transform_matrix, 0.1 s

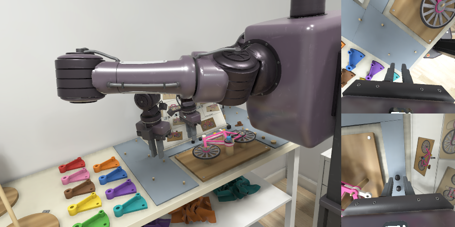R 552 25 840, -1 -1 -100, 100 -5 -1, 27. L 390 281 930, 0 0 -100, -89 -45 0, 19. Base. Camera -305 587 1376, 81 -44 -37, -52 -84 -13
right matrix: 0.055 0.998 -0.009 0.552 0.998 -0.055 -0.005 0.025 -0.006 -0.009 -1.000 0.840; gripper: 0.027
left matrix: 0.455 -0.891 -0.001 0.390 -0.891 -0.455 -0.004 0.281 0.003 0.003 -1.000 0.930; gripper: 0.019
base: 0.000 0.000 0.000

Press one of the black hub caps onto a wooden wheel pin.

right matrix: 0.052 0.999 -0.005 0.552 0.999 -0.052 -0.005 0.025 -0.005 -0.004 -1.000 0.839
left matrix: 0.455 -0.891 -0.002 0.390 -0.891 -0.455 -0.004 0.281 0.003 0.003 -1.000 0.930
